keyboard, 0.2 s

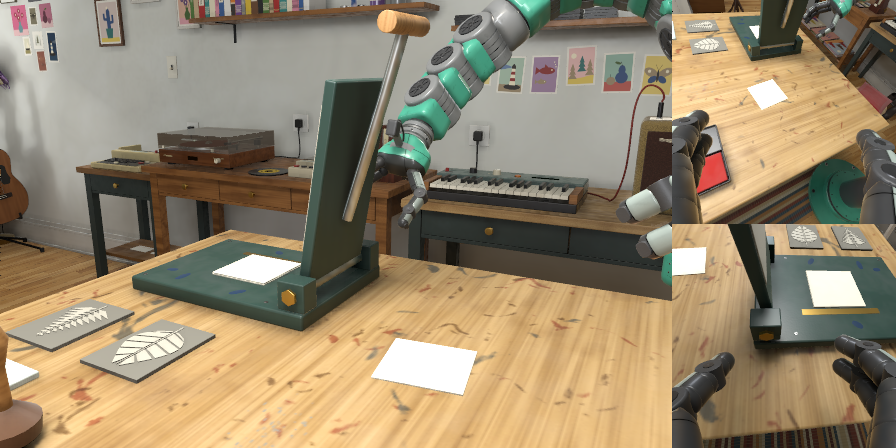R 60 217 885, -46 66 -59, -84 -11 53, 89, tips 0 -54 146, 12 53 147, -12 53 147. L 246 78 357, -37 59 72, 84 -12 53, 126, tips 0 75 145, 12 -74 147, -12 -74 147. Camera 308, 0 26 97, 100 1 0

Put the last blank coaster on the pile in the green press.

R> d40 s24 l1
